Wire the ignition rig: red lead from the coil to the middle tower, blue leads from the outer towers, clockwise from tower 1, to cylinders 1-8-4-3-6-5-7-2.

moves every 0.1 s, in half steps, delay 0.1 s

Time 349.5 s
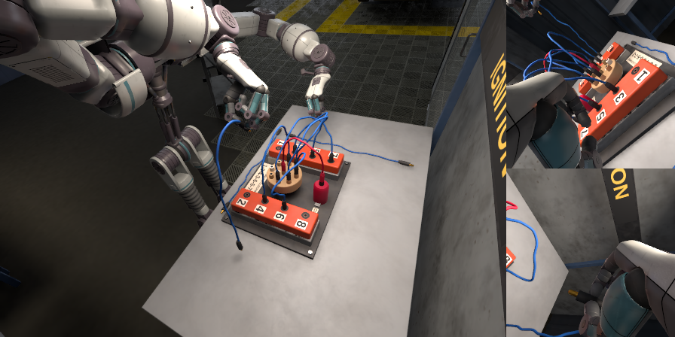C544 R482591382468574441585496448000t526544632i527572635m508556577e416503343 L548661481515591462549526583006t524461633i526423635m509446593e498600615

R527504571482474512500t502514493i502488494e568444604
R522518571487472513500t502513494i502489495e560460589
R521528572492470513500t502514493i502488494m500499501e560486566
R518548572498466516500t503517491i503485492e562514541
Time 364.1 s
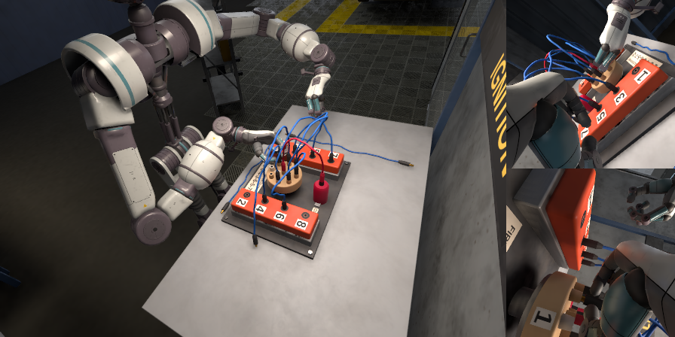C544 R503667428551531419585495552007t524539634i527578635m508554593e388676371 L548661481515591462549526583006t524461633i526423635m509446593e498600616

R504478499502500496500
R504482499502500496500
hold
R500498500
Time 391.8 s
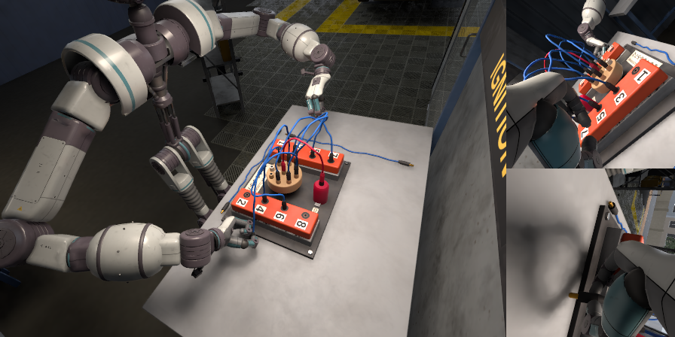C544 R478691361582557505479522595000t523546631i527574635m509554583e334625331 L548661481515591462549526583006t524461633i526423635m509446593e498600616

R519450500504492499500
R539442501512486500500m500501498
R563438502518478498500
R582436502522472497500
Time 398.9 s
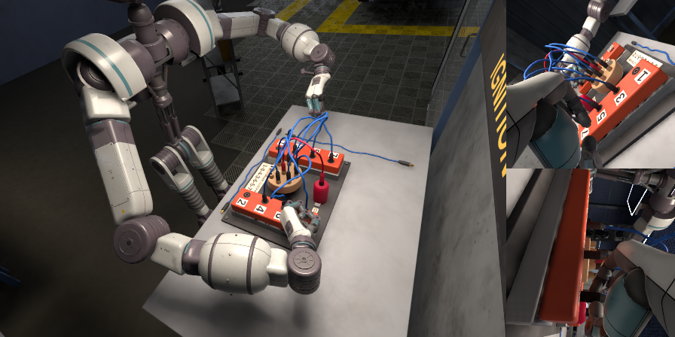C544 R523675372561543567436476573001t520545630i527578636m509555579e403648342 L548661481515591462549526583006t524461633i526423635m509446593e498599616

Rt500498500i500499499
Ri500499498
hold
R496498493
R489494486i500497499
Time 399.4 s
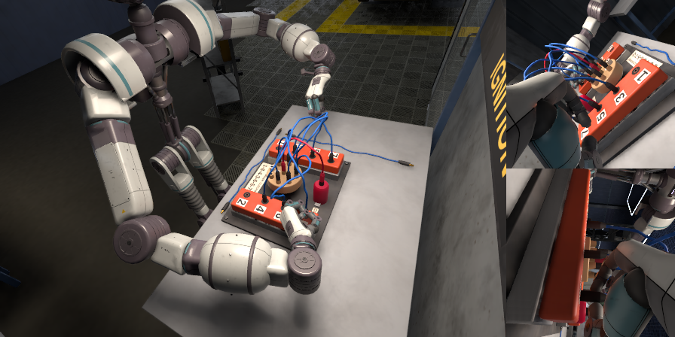C544 R523675372561543567436476573004t520543630i527579635m509555579e404648342 L548661481515591462549527583006t524461633i526423635m509446593e498600616

R478486476
R469482467
R469480463i500497499
R469480463t502498501m500499505
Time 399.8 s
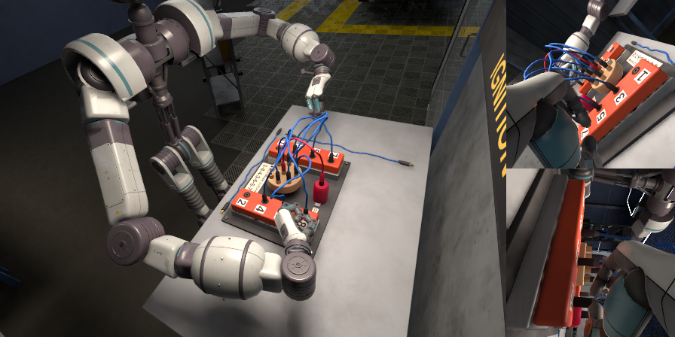C544 R518672367561544566437476574003t520543630i527577634m509555579e400646340 L548661481515591462549527583006t524461633i526423635m509446593e498600616

R470480469t503497502i500501501m500498509e478484481
R476484475m500499511
R485490484t503498502i500501501
Rm500501505
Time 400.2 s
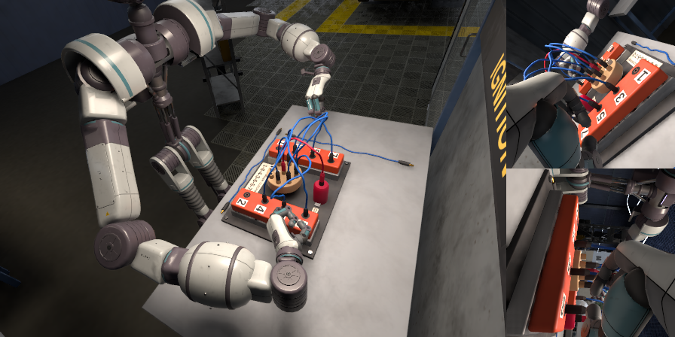C544 R513668361561544566437476574005t522540632i527577635m509554589e395644337 L548661481515591462549527583006t524461633i526423635m509446593e498600615

Rt501499501
Rm500500502
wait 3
R497498499
hold
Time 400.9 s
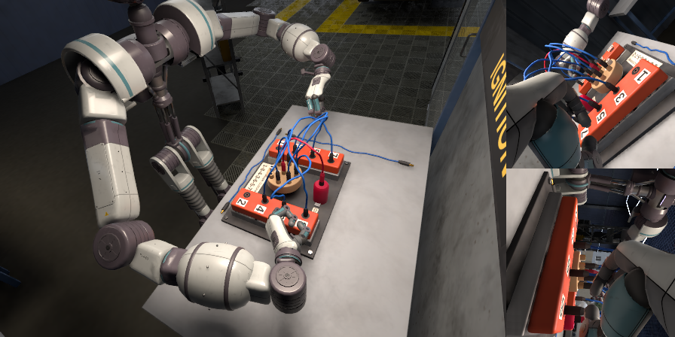C544 R512668360561543567436476573006t524539633i527577635m509554592e394643336 L548661481515591462549526583006t524461633i526423635m509446593e498600616

R500498500
hold
hold
B499500500
B489500500
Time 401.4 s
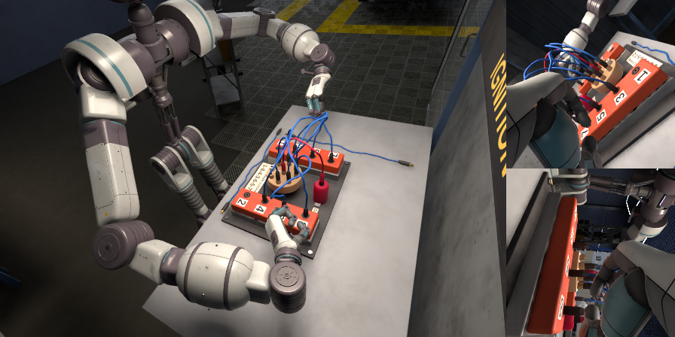C544 R512667360561543567436476573006t524539633i527577635m509554592e394643336 L548661481515591462549526583006t524461633i526423635m509446593e498600616

B474500500
B459500500
B451500501
B452500501
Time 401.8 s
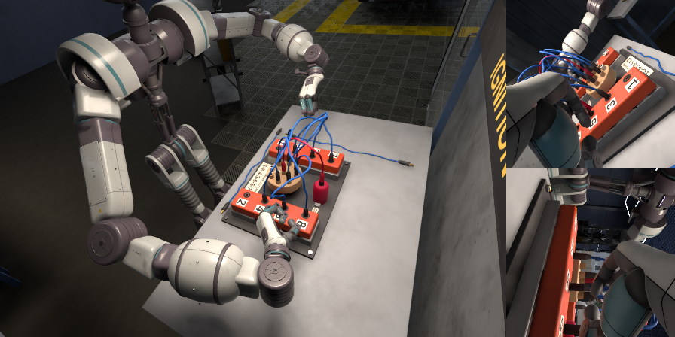C544 R503668366560543567436475573006t524539633i527577635m509554592e387643341 L539661486515591462549527583006t524461633i526423635m509446593e491600620

B462500500
B479500500
hold
hold
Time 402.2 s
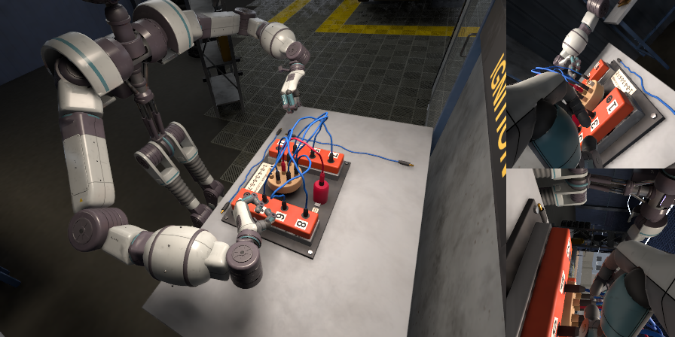C544 R488666374561543566436477574006t524539633i527577635m509554592e372643348 L524660494516591462548526583006t524461633i526423635m509446593e476599628

hold
hold
hold
hold
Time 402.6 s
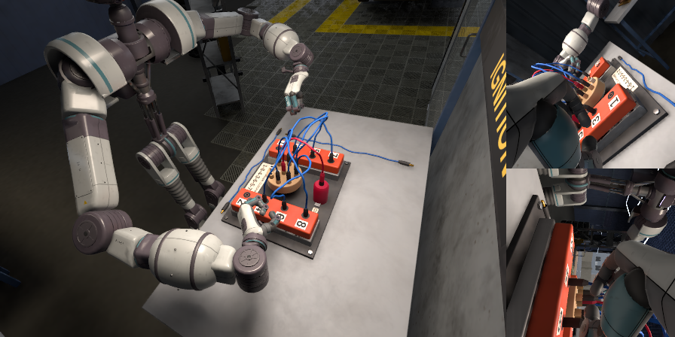C544 R491667372560543567436476573006t524539633i527577635m509554592e373643348 L527661492515591462548527583006t524461633i526423635m509446593e477600627

hold
hold
hold
hold
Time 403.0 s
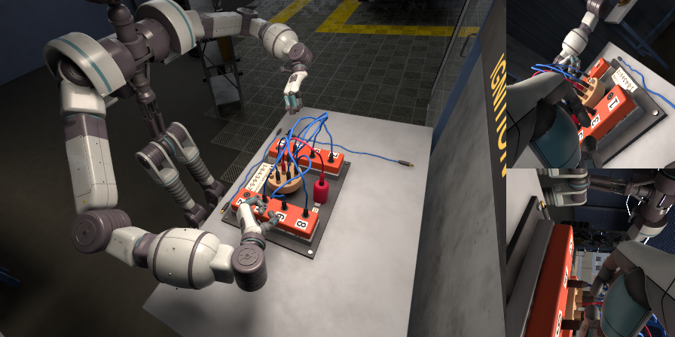C544 R491667372560544567436476573006t524539633i527577635m509554592e373643348 L526661493515591462548526583006t524461633i526423635m509446593e476600628

R483486485498502504500 L511486502500496500500
R468474469495504508500 L525472503500492500500
R456460462493506512500 L539458505500490500500
R453456468492508513500 L542456506500488500500
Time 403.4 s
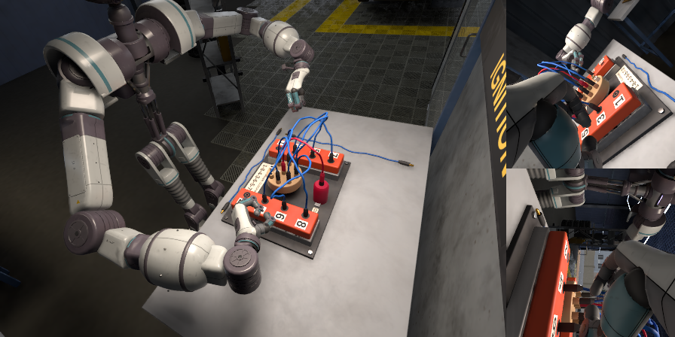C544 R486664368560547565439475575006t524539633i527577635m509554592e370641346 L530657493517591463545527585006t524461633i526423635m509446593e477599628

R455448482492512513500e434462469 L542454513498486501500
R460446500490516514500e431460471 L539458520497486499500
R465446520487520513500e432460475 L532464524496488498500
R472444537487522513500e435460478 L527466528498488497500
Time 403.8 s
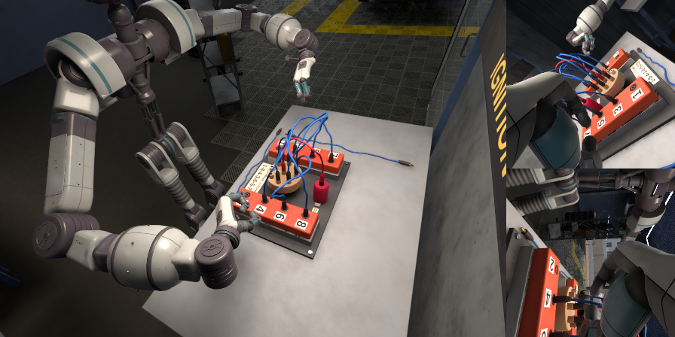C544 R478654365561558554449476583006t524539633i527577635m509554592e357634340 L539648496520591463537528589006t524461633i526423635m509446593e477595629

R477442553487524513500 L524468530498486497500
R483444566488526515500 L523470528496488498500
R487440573486528516500 L515478516
R487442575486528516500 L507492507500498500500
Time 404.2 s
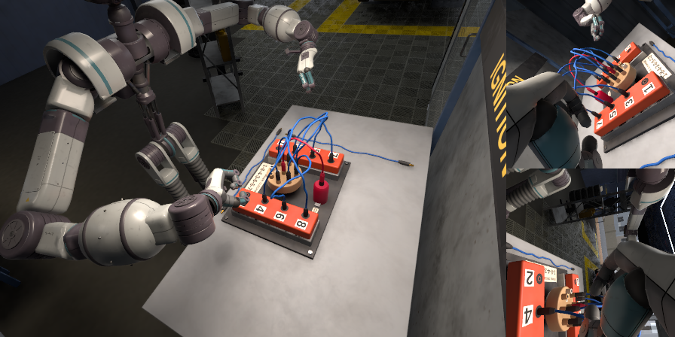C544 R473642376563569536468481593006t524539633i527577635m509554592e344625336 L544641502525590463530529591006t524461633i526423635m509446593e474587632

R490442576488528515500 L501502502500498500500
R490442576489528517500 L500500500
R490442576490528518500e512458482
R490442573491530520500
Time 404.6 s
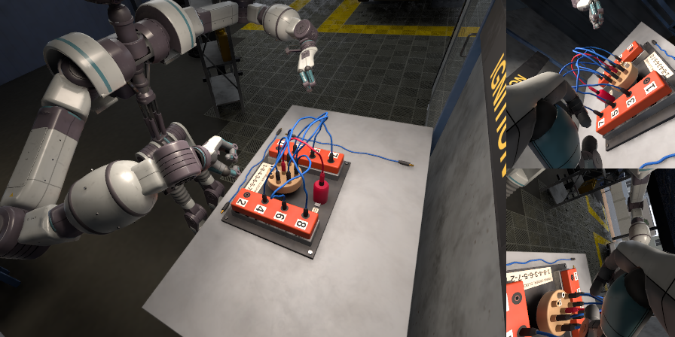C544 R471631391559579516490488599006t524539633i527577635m509554592e341616332 L544641502525590463529529591006t524461633i526423635m509446593e473586633

R491442575493530519500
R492442576494530520500
R493442574494530520500
R492442572497532521500
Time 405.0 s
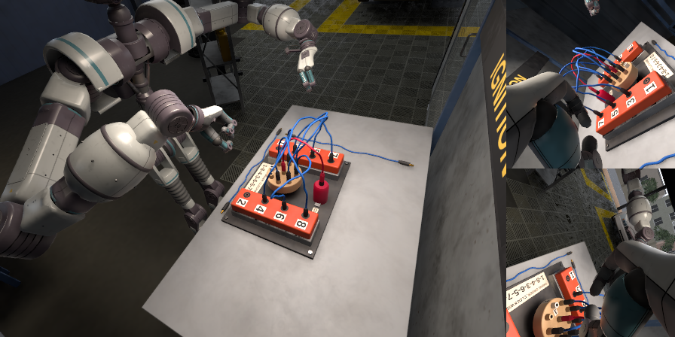C544 R468619406548588499514494599006t524539633i527577635m509554592e349610329 L544641502525590463529529591006t524461633i526423635m509446593e473586633

R492444572498532523500
R492444572498532523500
R493444574500532522500
R493444574500532522500
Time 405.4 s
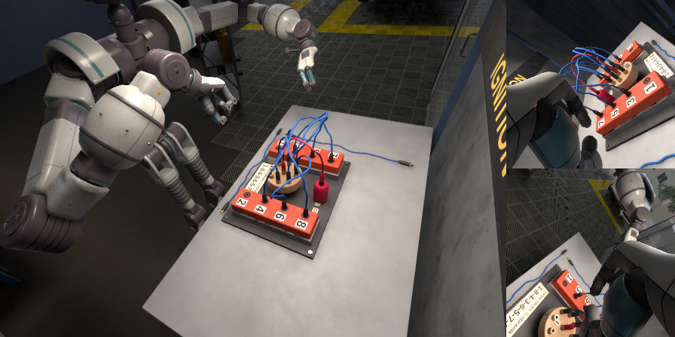C544 R466608421532594487537500593006t524539633i527577635m509554592e370605329 L544641502525590463529529591006t524461633i526423635m509446593e473586633

R492444572503532522500
R492444569504534521500
R492446569505534523500
R492444569505534523500
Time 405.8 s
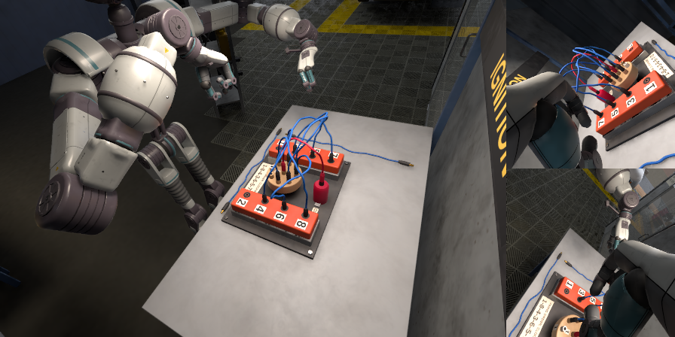C544 R464596435514598483558506582006t524539633i527577635m509554592e394595333 L544641502525590463529529591006t524461633i526423635m509446593e473586633

R492444569507534522500
R492446569509536521500
R491446568510536520500
R491446568510536520500
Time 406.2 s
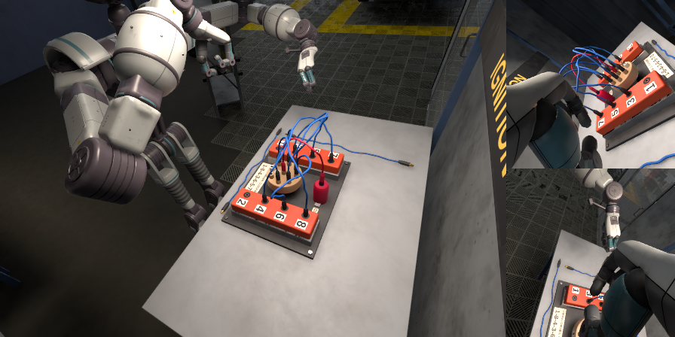C544 R461585450494599488575513565006t524539633i527577635m509554592e415581341 L544641502525590463529529591006t524461633i526423635m509446593e473586633

R490446566512536518500
R490446566514536517500
R490446566515536516500
R492446565515536516500
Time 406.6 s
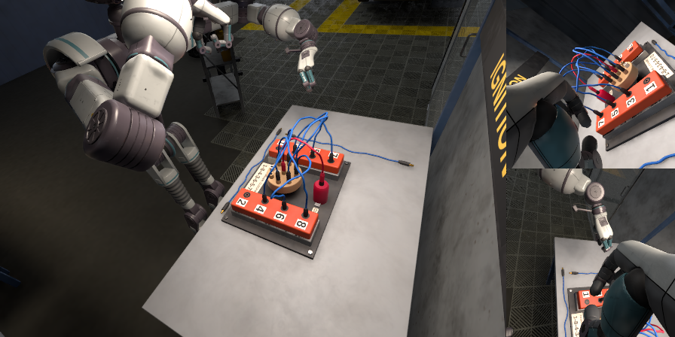C544 R459574465479598500587518545006t524539633i527577635m509554592e429568350 L544641502525590463529529591006t524461633i526423635m509446593e473586633

R489448564514536515500
R489448564516538514500
R488448565518538512500
R489448564518538512500
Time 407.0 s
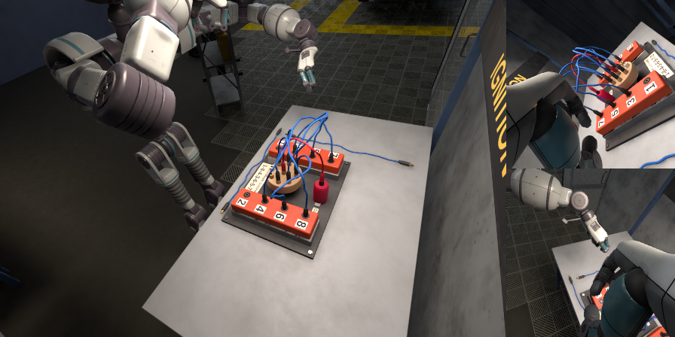C544 R456562479471594517594524523006t524539633i527577635m509554592e437555359 L544641502525590463529529591006t524461633i526423635m509446593e473586633

R490454561519538511500
R490462559518536510500
R496476553516532506500
R499492546514530503500
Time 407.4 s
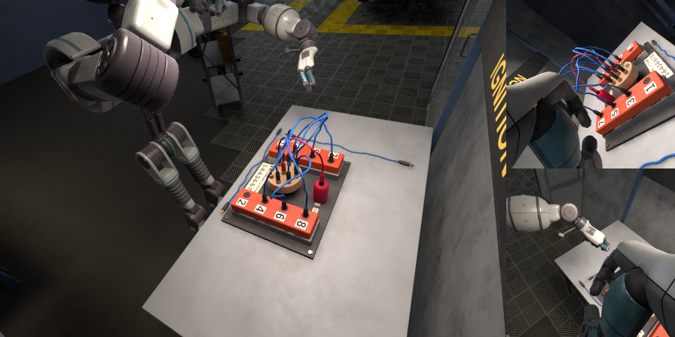C544 R454553493471589536595530501006t524539633i527577635m509554592e441544366 L544641502525590463529529591006t524461633i526423635m509446593e473586633

R505514537513526501500
R512532530511522498500
R519554521508518497500
R523572514506516494500
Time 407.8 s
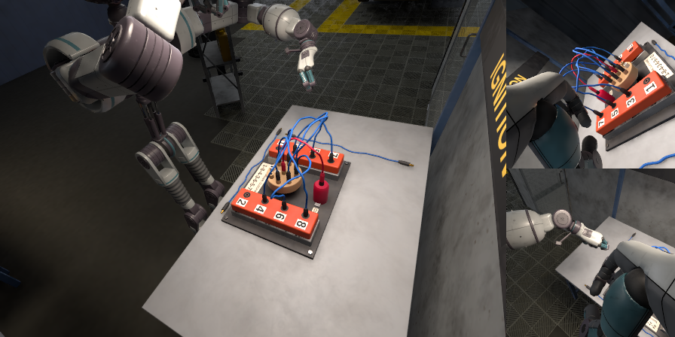C544 R456557501479585548594531487006t524539633i527577635m509554592e443541370 L544641502525590463529529591006t524461633i526423635m509446593e473586633

R528588506503512493500
R533598503500510493500
R535606499500508493500
R533606500499508491500
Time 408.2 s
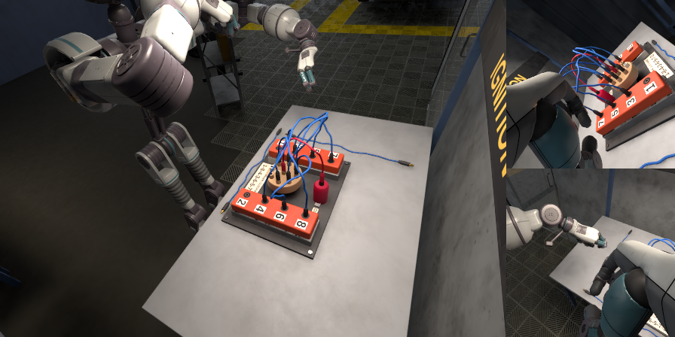C544 R463576502486585550594528479006t524539633i527577635m509554592e445550370 L544641502525590463529529591006t524461633i526423635m509446593e473586633

R535608499499508491500
R534608502499508491500
R536608500497508492500
R536606500497508492500e508558505
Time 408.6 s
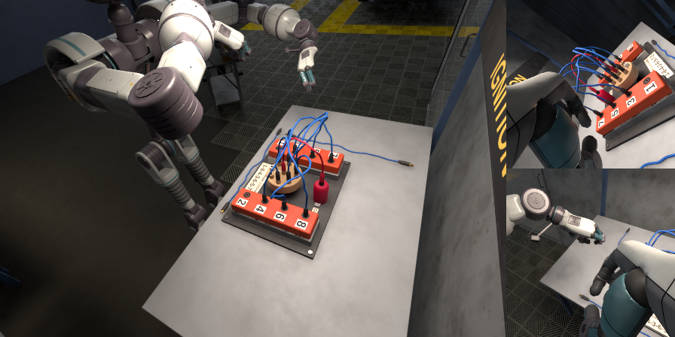C544 R470598503493586551594523474006t524539633i527577635m509554592e447563369 L544641502525590463529529591006t524461633i526423635m509446593e473586633

R536608500497508492500e505560504
R534608502498508489500e504566507
R534608502498508489500e504568509
R535608499497508492500e502568511
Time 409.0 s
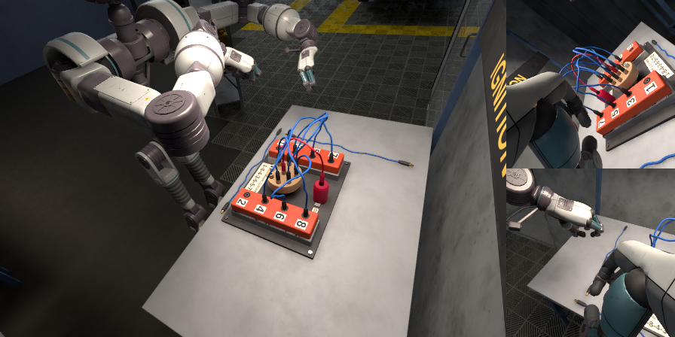C544 R478621503501587549594517469006t524539633i527577635m509554592e448577370 L544641502525590463529529591006t524461633i526423635m509446593e473586633

R538608499497510492500e500570512
R536608500497510492500e500570514
R534608502497508492500e498568516
R536610500497508492500e496570517
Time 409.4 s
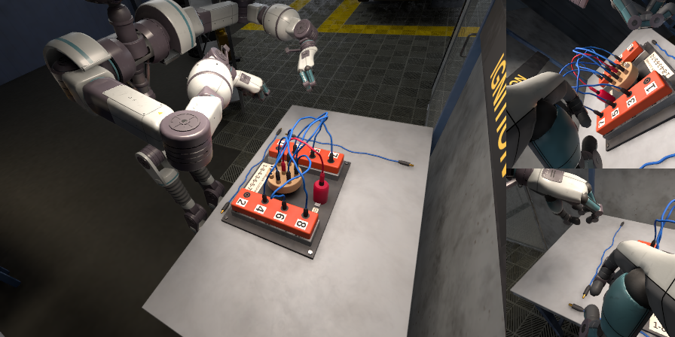C544 R486643503508588548592512463006t524539633i527577635m509554592e448591372 L544641502525590463529529591006t524461633i526423635m509446593e473586633

R539608501496508491500e496568519
R539608501496508491500e494568520
R537608502497508492500e494566523
R536610500497510492500e492566524
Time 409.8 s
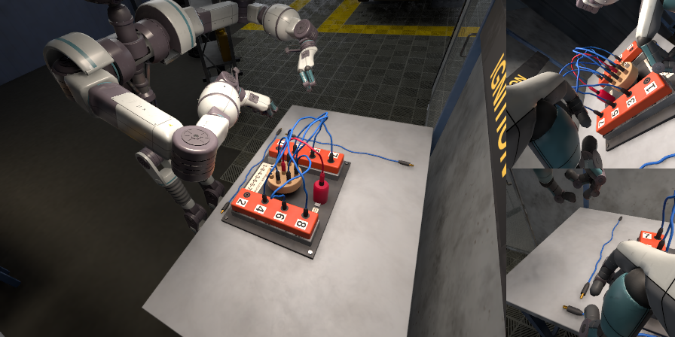C544 R494666503515588545591506458006t524539633i527577635m509554592e447605376 L544641502525590463529529591006t524461633i526423635m509446593e473586633

R533606500497508492500e490562525
R531600499497508492500e490558525
R523586499e490550521
R514568500499504496500e491540515
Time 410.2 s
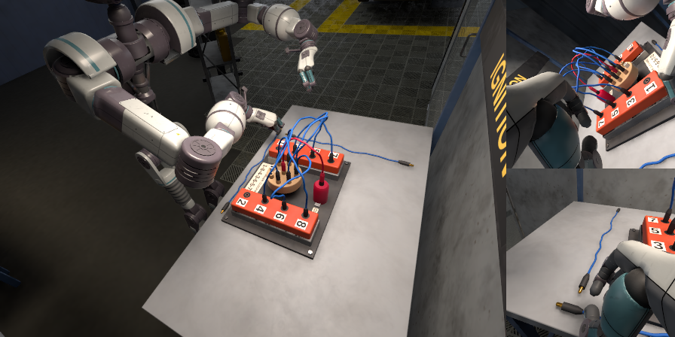C544 R500687503521588543589501454006t524539633i527577635m509554592e446617381 L544641502525590463529529591006t524461633i526423635m509446593e473586633

R509538499
hold
R502500499
hold
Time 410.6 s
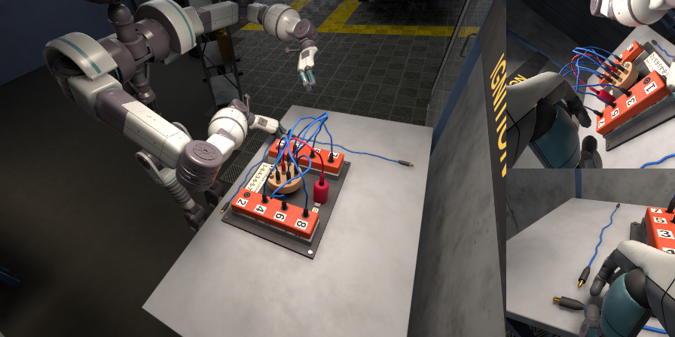C544 R502694503523588542588500453006t524539633i527577635m509554592e444623383 L544641502525590463529529591006t524461633i526423635m509446593e473586633

hold
hold
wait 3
R508506512
R516512525
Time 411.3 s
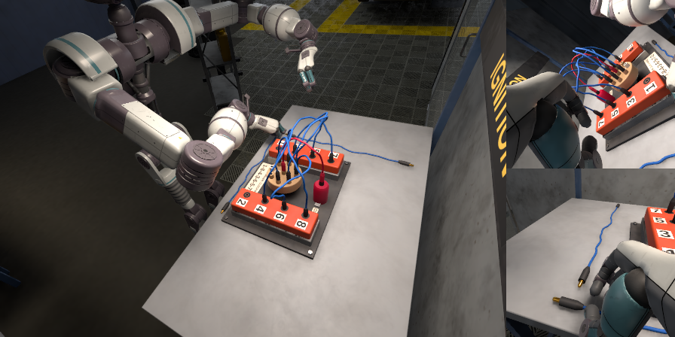C544 R502694503523588542588500452006t524539633i527577635m509554592e444623383 L544641502525590463529529591006t524461633i526423635m509446593e473586633

R519518533498500501500
R519520533e516508535
R514524522e510508527
R508524512e503510515
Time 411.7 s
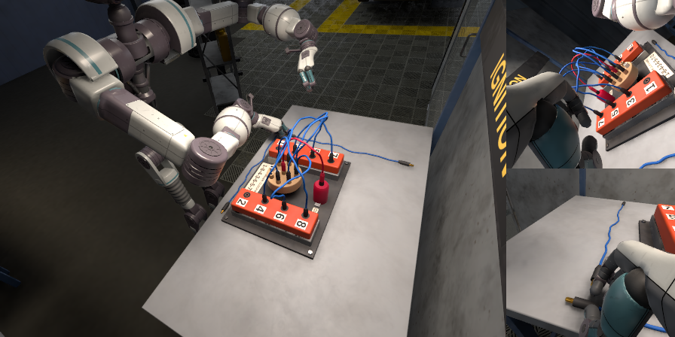C544 R506698509522588542588500453006t524539633i527577635m509554592e447625390 L544641502525590463529529591006t524461633i526423635m509446593e473586633

R499522503
R500516500
hold
hold
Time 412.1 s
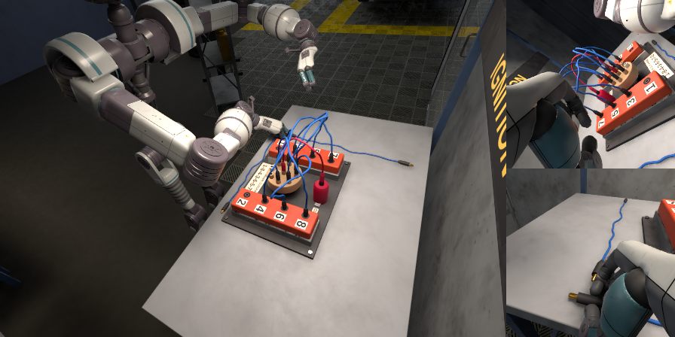C544 R506702510522588542588500452006t524539633i527577635m509554592e447627392 L544641502525590463529529591006t524461633i526423635m509446593e473586633

hold
hold
hold
Rt500503501i500496500
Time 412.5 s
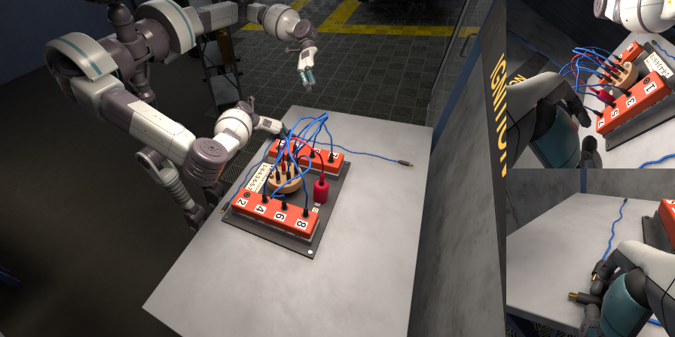C544 R506702510522588542588500452006t524539632i527577635m509554592e447627392 L544641502525590463529529591006t524461633i526423635m509446593e473586633

Rt499504501i500495500
hold
Rt499499500i500500499
Rt501511495i502489494m500500498
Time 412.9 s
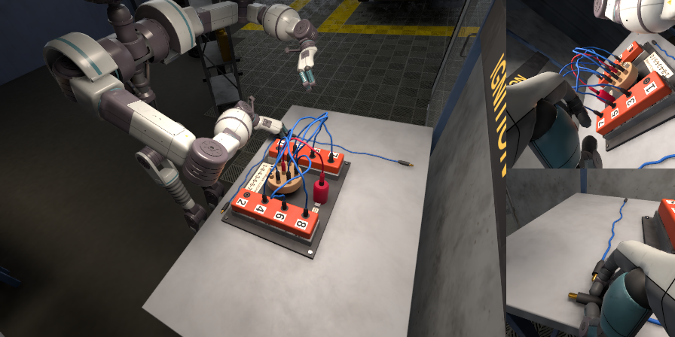C544 R506702510522588542588500452002t525542633i527574636m509554592e447627392 L544641502525590463529529591006t524461633i526423635m509446593e473586633

Rt503522488i505479487m500499496
Rt504528483i506474482
Ri506475483m500500496
Rt504528484i506474483m500500496
